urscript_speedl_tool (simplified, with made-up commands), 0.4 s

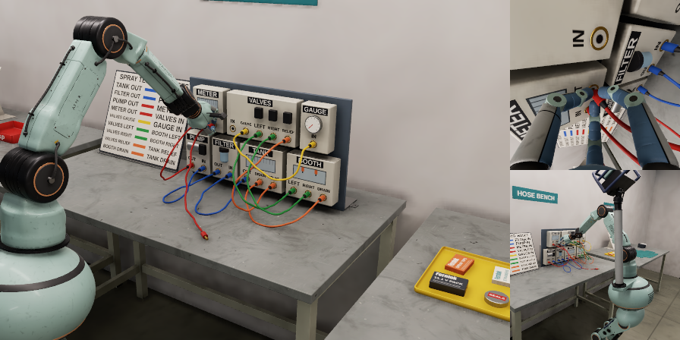R -146 513 1838, 30 52 80, -62 74 -25, 12, tips 0 -12 147, 13 7 146, -14 8 147. Base. Camera 748, 0 35 94, 100 -1 0

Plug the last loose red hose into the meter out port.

speedl(in_tool([0.000, 0.000, 0.000, 0.00, 0.00, 0.00]), a=5)
rq_move(225)
set_thumb([0.000, -0.005, 0.000])
set_index([0.025, 0.007, 0.008])
set_middle([-0.023, 0.007, 0.007])
set_base([0.000, 0.000, 0.000])
